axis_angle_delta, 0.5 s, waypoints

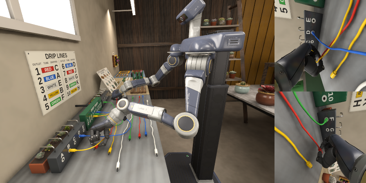R 596 -295 25, 8 -65 -76, 99 12 0, 2, tips 18 35 106, 19 58 108, 7 45 62, -10 43 56, -22 42 51. L 587 342 26, 14 64 -75, -98 20 0, 2, tips 18 -34 106, 18 -58 108, 7 -45 62, -10 -42 56, -22 -42 51. Base. Camera 366 846 458, 3 -95 -30, -100 -2 -4

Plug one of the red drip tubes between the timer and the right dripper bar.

right position: 0.6 -1.1 2.3; rotation: -0.18 0.35 0.92 12.8; gripper: 0.0; thumb: 0.1 0.9 -0.5; index: 0.1 -0.9 -0.5; middle: 0.0 -0.1 0.1; ring: 0.0 0.0 0.0; little: 0.1 -0.1 0.1
left position: 1.2 -6.0 3.9; rotation: 0.18 0.15 -0.97 11.3; gripper: 0.0; thumb: 0.1 -1.0 -0.4; index: 0.2 1.0 -0.5; middle: 0.0 0.1 0.1; ring: 0.0 -0.1 0.0; little: 0.0 0.0 0.0
base: 0.0 0.0 0.0
